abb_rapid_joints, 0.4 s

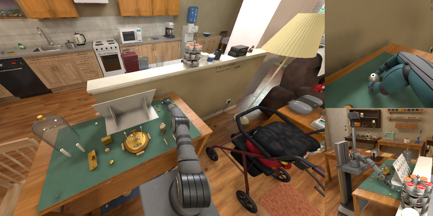R joints 20 80 7 41 -34 0 89, 768 -177 25, 66 38 -64, 50 -87 0, 9, tips 13 24 105, 13 55 105, 5 37 53. Torso joints 581. Base. Camera 18 128 709, 68 -27 -68, -37 -93 0
MoveAbsJ [19.8,80.0,7.0,41.0,-33.8,0.1,88.8], vmax, fine, tool0;
g_MoveTo 9.1;
Set_thumb [12.7,24.4,104.6];
Set_index [12.8,54.7,105.3];
Set_middle [5.1,37.5,52.7];
Set_torso [580.9];
Set_base [0.0,0.0,0.0];

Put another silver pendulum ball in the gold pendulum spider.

MoveAbsJ [21.0,73.8,8.0,48.3,-34.2,-1.0,88.0], vmax, fine, tool0;
g_MoveTo 0.0;
Set_thumb [13.6,34.0,102.3];
Set_index [14.5,43.9,102.2];
Set_middle [5.1,37.3,52.9];
Set_base [0.0,-0.1,0.0];
